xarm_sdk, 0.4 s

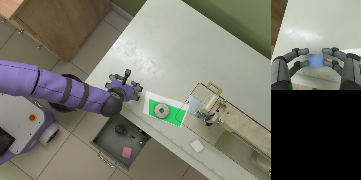R 509 -500 790, 41 9 -91, 22 -97 0, 29, tips 18 -23 129, 18 22 129, -18 27 131, -18 -26 130. Camera 410 -615 1742, 10 8 -99, 59 -81 0
arm.set_servo_cartesian([508.8, -500.0, 790.1, -179.9, -24.9, 12.8])
arm.set_gripper_position(197)
arm.move_thumb(18.4, -23.3, 128.9)
arm.move_index(18.4, 22.0, 129.3)
arm.move_middle(-18.4, 26.8, 130.5)
arm.move_ring(-18.4, -26.3, 130.3)

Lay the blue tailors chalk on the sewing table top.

arm.set_servo_cartesian([515.7, -497.0, 773.9, -180.1, -25.0, 13.0])
arm.set_gripper_position(195)
arm.move_thumb(18.4, -23.1, 129.1)
arm.move_index(18.4, 21.7, 129.1)
arm.move_middle(-18.4, 22.1, 128.4)
arm.move_ring(-18.4, -22.0, 128.5)
